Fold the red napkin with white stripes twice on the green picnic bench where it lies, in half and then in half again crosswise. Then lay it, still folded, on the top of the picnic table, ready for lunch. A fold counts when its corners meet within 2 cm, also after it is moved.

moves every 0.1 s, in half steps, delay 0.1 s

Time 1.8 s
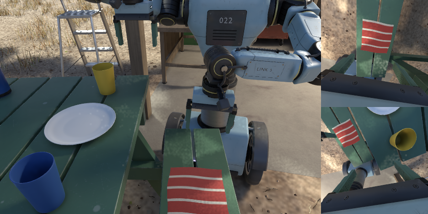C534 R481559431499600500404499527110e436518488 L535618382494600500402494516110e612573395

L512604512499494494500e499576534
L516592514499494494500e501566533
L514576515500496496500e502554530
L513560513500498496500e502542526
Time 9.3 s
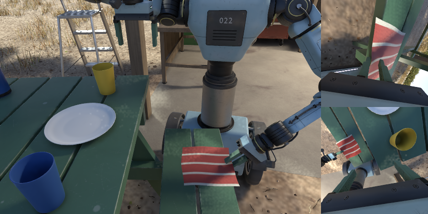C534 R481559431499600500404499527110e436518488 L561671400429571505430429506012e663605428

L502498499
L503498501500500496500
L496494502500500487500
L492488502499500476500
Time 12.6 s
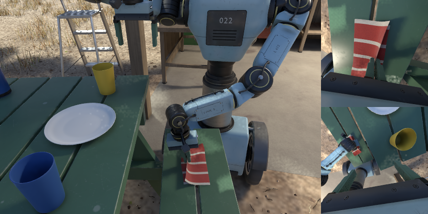C534 R481559431499600500404499527110e436518488 L522667402518598498402519511014e582594421

hold
L498496501500500500512
L496488500
L494478501501488502513
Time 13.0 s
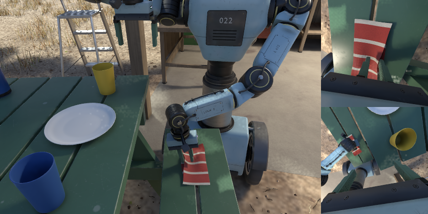C534 R481559431499600500404499527110e436518488 L522666402519598498402519511026e582593421

L498472501500464509500e524502481
L505472502500444513512e544514476
L512482501497436513500e547522486
L514492502496436511511
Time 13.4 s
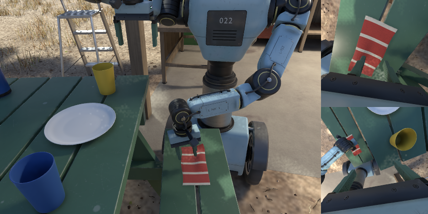C534 R481559431499600500404499527110e436518488 L522661403510599502404511475051e589596418

L514496502495438509500
L516498501497438508510
L516500501496440506500
L514502502494444505508
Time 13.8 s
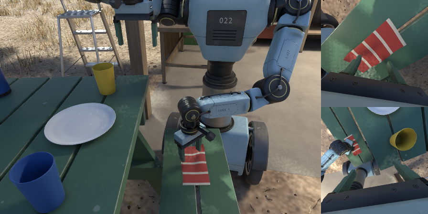C534 R481559431499600500404499527110e436518488 L526660403503600503425504434072e597602419

L513504503493448504500
L512504501496462502500
L506502499498482501500e511504499
hold
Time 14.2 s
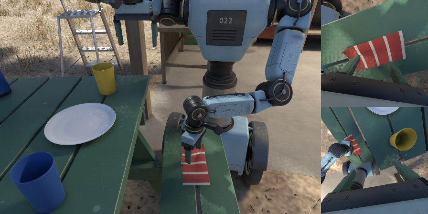C534 R481559431499600500404499527110e436518488 L528661403500600500447500415080e601605421

L498498501500500500500
hold
L501512497
L506540490
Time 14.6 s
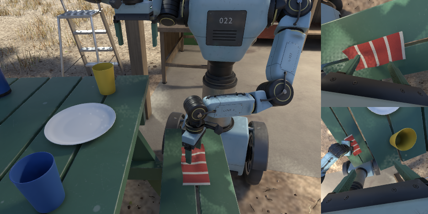C534 R481559431499600500404499527110e436518488 L528661403500600500447500415080e601605421

L508554489
L504546496
L500532500
L500518500
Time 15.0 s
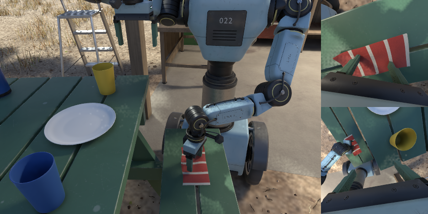C534 R481559431499600500404499527110e436518488 L529671402500600500447500415080e600607423

L500510500
L502510499
L504508500502506499500
L508506503502516499500
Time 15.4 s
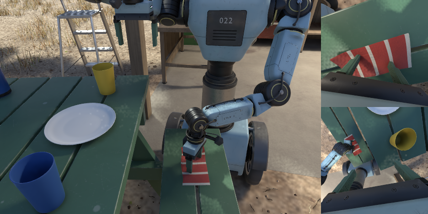C534 R481559431499600499404499527110e436518488 L529671402500600500445500416080e600607423

L511506504500526500500
L512506505502532499500
L512508505501534497500
L514506506499536498500
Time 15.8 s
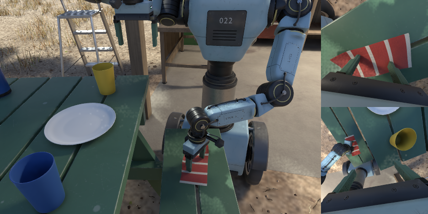C534 R481559431499600500404499527110e436518488 L530671402499600500428499430080e602607422

L516506505502538499500
L516508505502538499500
L514506506501538497500
L514506506501538497500
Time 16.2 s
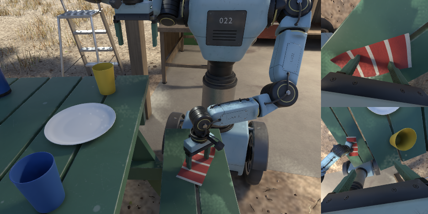C534 R481559431499600500404499527110e436518488 L533671404500600500412500453080e605606420

L514508506500538500500
L514508506502540499500
L516508505501540497500
L516506505499538498500
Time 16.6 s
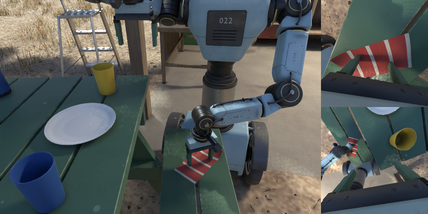C534 R481559431499600500404499527110e436518488 L535672405499600500402499480080e608606418

L516506505501538497500
L516506505501540497500
L514506506500540500500
L514506506502538499500
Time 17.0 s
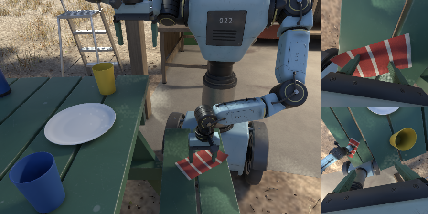C534 R481559431499600500404499527110e436518488 L538672406499600500400499508080e611605416

L514506506501538497500
L513506505499538498500
L516506505499538498500
L516508505501536497500
